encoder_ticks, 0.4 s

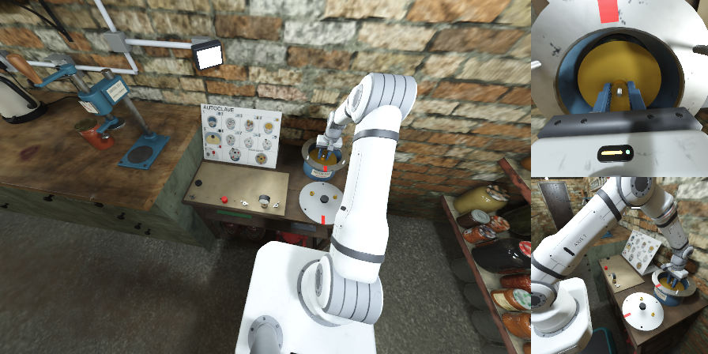R joints 0 48 90 0 42 -2, 658 -1 104, 0 0 -100, -3 100 0, 28. Torso joints 478. Camera -5 165 789, 57 12 -82, 21 -98 0
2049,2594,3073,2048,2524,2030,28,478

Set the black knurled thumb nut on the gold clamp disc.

2047,2552,3074,2048,2564,2021,50,478
